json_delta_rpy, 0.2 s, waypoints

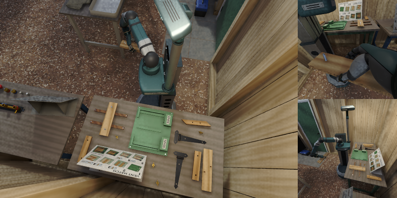R 192 -376 949, -69 18 -70, 39 91 -14, 69, tips 15 3 125, 21 84 126, 4 91 125. Base. Camera 82 701 2198, 0 -38 -92, -100 2 -1

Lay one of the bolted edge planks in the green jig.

{"arm": {"position": {"x": -22.5, "y": 0.3, "z": -5.3}, "rotation": {"roll": 5.0, "pitch": -2.6, "yaw": -0.1}, "grip": 0.57, "thumb": {"thumb_x": 2.5, "thumb_y": 40.6, "thumb_z": -6.1}, "index": {"index_x": -0.7, "index_y": -29.0, "index_z": -6.0}, "middle": {"middle_x": 0.5, "middle_y": -13.6, "middle_z": -1.8}}, "base": {"forward": 0.1, "left": 0.0, "turn_left": 0.0}}
